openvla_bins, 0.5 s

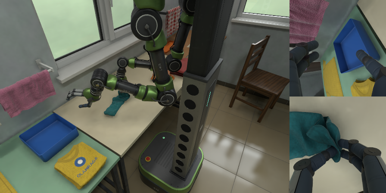R -145 -44 1304, 17 60 78, 48 -74 46, 0, tips 0 -8 143, 12 9 146, -12 9 146. L -380 28 953, -88 32 35, 47 60 65, 70, tips 0 44 146, 12 -44 147, -12 -43 147. Base. Camera 979, -3 -78 -62

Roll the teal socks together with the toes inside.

119 139 118 166 141 110 0 128 128 128 128 128 128 128 128 128 128 128 128 128 128 128 142 128 128 128 128 128 128 128 128 128 128 128 128
